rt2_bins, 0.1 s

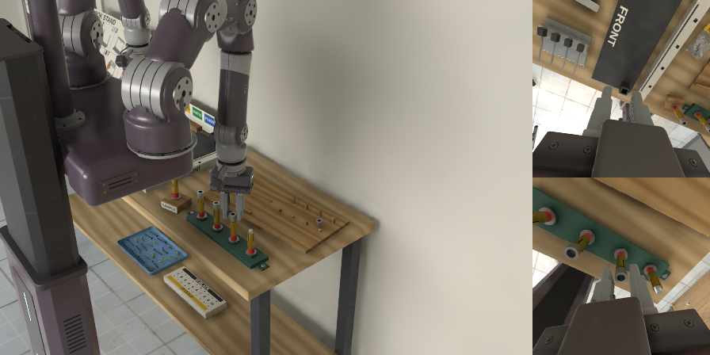R 295 -67 850, 0 0 -100, 70 -72 0, 24. L 320 421 982, 0 0 -100, 34 -94 0, 27. Base. Camera -435 -1180 1749, 51 69 -52, 80 -60 0

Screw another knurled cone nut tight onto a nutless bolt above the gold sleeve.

0 128 128 128 127 128 168 190 128 128 128 128 128 128 182 128 128 128
